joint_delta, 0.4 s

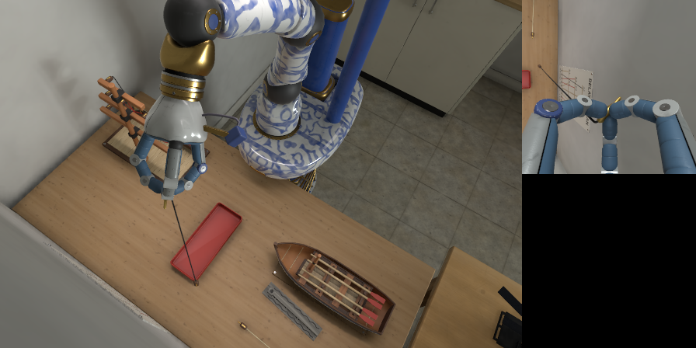R joints -50 17 -67 56 37 75 12, 599 88 642, 67 23 -71, 73 -40 56, 6, tips 0 -11 132, 8 5 132, -10 7 132. Torso joints 590. Base. Camera 730 310 1152, -42 -22 -88, -55 84 6

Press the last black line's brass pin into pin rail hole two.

R515477556497468530241494t500504497i498499499m507495494 B500500500
